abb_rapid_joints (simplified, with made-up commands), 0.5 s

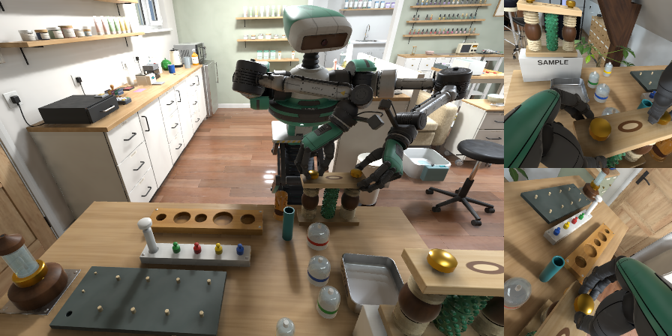R joints 116 8 -103 74 86 -115 139, 534 -51 171, 0 0 -100, 18 -98 0, 22, tips 15 28 124, 24 65 125, 5 65 125, -10 43 56, -22 42 51. L joints 113 61 -110 115 77 -26 78, 535 75 152, 0 -71 -71, -100 1 -1, 52, tips 15 -12 124, 24 -80 125, 6 -80 125, -10 -43 56, -22 -42 51. Torso joints 238. Base. Camera 1111 -194 530, -86 -4 -51, -3 100 -2
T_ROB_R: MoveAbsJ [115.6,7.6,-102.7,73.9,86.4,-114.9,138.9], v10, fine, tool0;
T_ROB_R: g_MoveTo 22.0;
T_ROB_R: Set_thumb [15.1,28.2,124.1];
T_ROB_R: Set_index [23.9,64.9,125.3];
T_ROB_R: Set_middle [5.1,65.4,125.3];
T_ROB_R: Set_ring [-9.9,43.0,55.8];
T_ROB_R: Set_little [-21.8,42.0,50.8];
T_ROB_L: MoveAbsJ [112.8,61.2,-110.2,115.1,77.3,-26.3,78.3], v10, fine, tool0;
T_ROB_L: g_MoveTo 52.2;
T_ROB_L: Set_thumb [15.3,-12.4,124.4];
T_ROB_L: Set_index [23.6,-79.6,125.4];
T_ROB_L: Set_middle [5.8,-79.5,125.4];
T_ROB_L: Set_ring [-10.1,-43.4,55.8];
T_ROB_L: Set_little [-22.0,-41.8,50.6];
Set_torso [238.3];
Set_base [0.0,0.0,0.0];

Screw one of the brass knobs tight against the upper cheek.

T_ROB_R: MoveAbsJ [123.7,15.9,-108.4,91.2,82.3,-98.0,118.0], v150, fine, tool0;
T_ROB_R: g_MoveTo 31.1;
T_ROB_R: Set_thumb [15.0,22.4,124.2];
T_ROB_R: Set_index [25.0,69.6,125.5];
T_ROB_R: Set_middle [5.1,70.6,125.2];
T_ROB_R: Set_ring [-10.0,43.3,55.7];
T_ROB_R: Set_little [-21.1,41.1,51.3];
T_ROB_L: MoveAbsJ [113.2,61.3,-110.0,115.3,78.0,-26.6,77.8], v10, fine, tool0;
T_ROB_L: g_MoveTo 37.1;
T_ROB_L: Set_thumb [16.0,-42.4,118.4];
T_ROB_L: Set_index [22.5,-64.3,122.4];
T_ROB_L: Set_middle [5.5,-64.5,122.1];
T_ROB_L: Set_ring [-10.2,-43.6,55.7];
T_ROB_L: Set_little [-21.6,-41.8,50.6];
Set_torso [235.9];
Set_base [0.1,-0.2,0.0];
